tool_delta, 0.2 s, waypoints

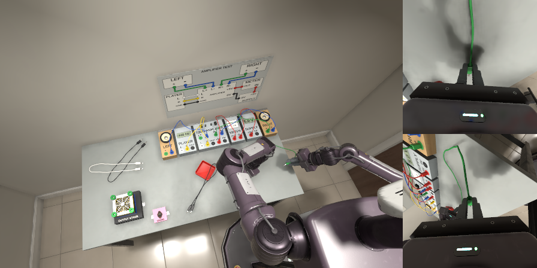R 474 1140 409, -54 82 16, 56 50 -66, 11. L 229 1240 377, -29 95 -13, 49 3 -87, 11. Base. Camera 2067, 0 89 45, 100 0 0

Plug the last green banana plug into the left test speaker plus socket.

R506477492505507481489 L489485474510510488489 B500500500
